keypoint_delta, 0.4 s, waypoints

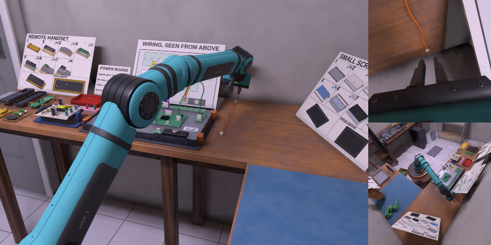R 223 468 1279, 9 77 63, -95 -13 29, 20. Base. Camera 1347, 0 44 90, 100 1 0

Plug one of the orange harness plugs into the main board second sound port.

R503511510502498504502498504 B500499501
